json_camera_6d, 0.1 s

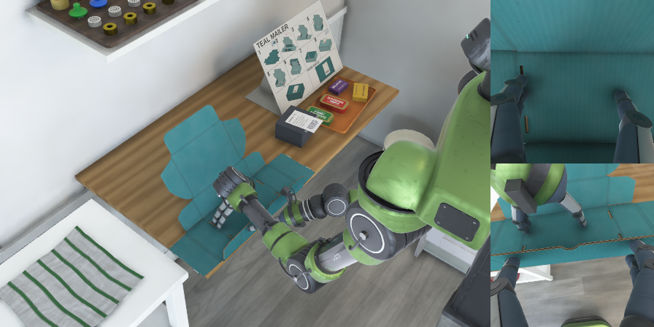R 76 148 1657, -58 5 81, 68 -52 52, 126, tips 0 -87 138, 12 87 139, -12 86 139. L -34 147 1716, -19 57 80, 71 -48 51, 126, tips 0 75 145, 12 -74 147, -12 -75 146. Base. Camera 2221, 0 -70 -71
{"right": {"position": [0.076, 0.148, 1.657], "rotation": [-0.444, -0.855, -0.268, 0.684, -0.516, 0.515], "gripper": 0.126, "thumb": [0.000, -0.087, 0.138], "index": [0.012, 0.087, 0.139], "middle": [-0.012, 0.086, 0.139]}, "left": {"position": [-0.034, 0.147, 1.716], "rotation": [-0.675, -0.667, 0.315, 0.714, -0.483, 0.507], "gripper": 0.126, "thumb": [0.000, 0.075, 0.145], "index": [0.012, -0.074, 0.147], "middle": [-0.012, -0.075, 0.146]}, "base": [0.000, 0.000, 0.000]}

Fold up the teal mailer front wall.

{"right": {"position": [0.050, 0.138, 1.678], "rotation": [-0.449, -0.842, -0.299, 0.661, -0.538, 0.523], "gripper": 0.126, "thumb": [0.000, -0.087, 0.138], "index": [0.012, 0.086, 0.140], "middle": [-0.012, 0.086, 0.139]}, "left": {"position": [-0.033, 0.155, 1.722], "rotation": [-0.675, -0.665, 0.320, 0.713, -0.478, 0.513], "gripper": 0.126, "thumb": [0.000, 0.075, 0.145], "index": [0.012, -0.074, 0.147], "middle": [-0.012, -0.071, 0.148]}, "base": [0.000, 0.000, 0.000]}
